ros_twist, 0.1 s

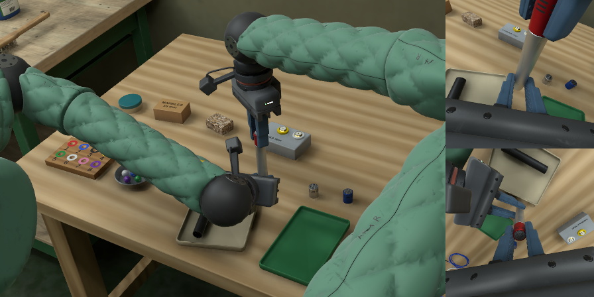R 750 109 188, 0 0 -100, 51 86 -1, 19. L 742 106 88, 83 24 -50, 28 -96 1, 19. Camera -45 -472 900, 61 52 -60, 58 -81 -11

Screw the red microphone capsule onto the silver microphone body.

right_twist: {linear: {x: -0.002, y: 0.002, z: 0.005}, angular: {x: -0.02, y: -0.04, z: -2.10}}
right_gripper: {position: 0.016}
left_twist: {linear: {x: 0.000, y: 0.000, z: 0.000}, angular: {x: 0.00, y: 0.00, z: 0.00}}
left_gripper: {position: 0.000}
